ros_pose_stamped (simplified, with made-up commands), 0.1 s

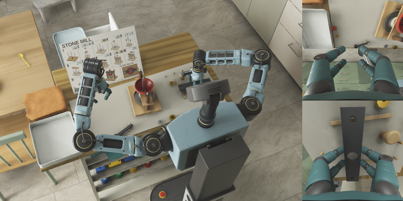R 452 -187 57, 0 0 -100, 99 -11 0, 34, tips 19 -25 131, 19 26 131, -19 25 131, -19 -26 131. L 403 359 300, 0 -1 -100, 0 -100 1, 31, tips 19 23 131, 19 -24 131, -19 -24 131, -19 24 131. Base. Camera -531 489 1649, 51 -21 -83, -38 -93 1
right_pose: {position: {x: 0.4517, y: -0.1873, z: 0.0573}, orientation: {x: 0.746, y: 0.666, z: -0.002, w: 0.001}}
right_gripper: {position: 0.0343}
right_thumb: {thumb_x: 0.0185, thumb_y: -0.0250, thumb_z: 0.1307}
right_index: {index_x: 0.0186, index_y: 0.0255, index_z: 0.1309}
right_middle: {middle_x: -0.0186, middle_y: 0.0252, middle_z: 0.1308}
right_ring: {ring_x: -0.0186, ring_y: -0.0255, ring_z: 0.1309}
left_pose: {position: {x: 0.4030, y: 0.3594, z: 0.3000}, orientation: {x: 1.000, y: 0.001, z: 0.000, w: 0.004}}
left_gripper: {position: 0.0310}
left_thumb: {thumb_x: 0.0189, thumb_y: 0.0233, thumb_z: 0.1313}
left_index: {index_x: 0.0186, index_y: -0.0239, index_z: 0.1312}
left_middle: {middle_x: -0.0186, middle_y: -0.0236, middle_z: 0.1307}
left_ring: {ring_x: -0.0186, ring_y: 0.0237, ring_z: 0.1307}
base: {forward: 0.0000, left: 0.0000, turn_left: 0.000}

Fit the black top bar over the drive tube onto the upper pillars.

right_pose: {position: {x: 0.4517, y: -0.1867, z: 0.0737}, orientation: {x: 0.746, y: 0.666, z: -0.002, w: 0.001}}
right_gripper: {position: 0.0197}
right_thumb: {thumb_x: 0.0185, thumb_y: -0.0137, thumb_z: 0.1274}
right_index: {index_x: 0.0186, index_y: 0.0073, index_z: 0.1252}
right_middle: {middle_x: -0.0186, middle_y: 0.0070, middle_z: 0.1247}
right_ring: {ring_x: -0.0186, ring_y: -0.0072, ring_z: 0.1252}
left_pose: {position: {x: 0.4029, y: 0.3594, z: 0.3000}, orientation: {x: 1.000, y: 0.001, z: 0.000, w: 0.003}}
left_gripper: {position: 0.0315}
left_thumb: {thumb_x: 0.0189, thumb_y: 0.0235, thumb_z: 0.1313}
left_index: {index_x: 0.0186, index_y: -0.0243, index_z: 0.1313}
left_middle: {middle_x: -0.0186, middle_y: -0.0239, middle_z: 0.1308}
left_ring: {ring_x: -0.0186, ring_y: 0.0241, ring_z: 0.1308}
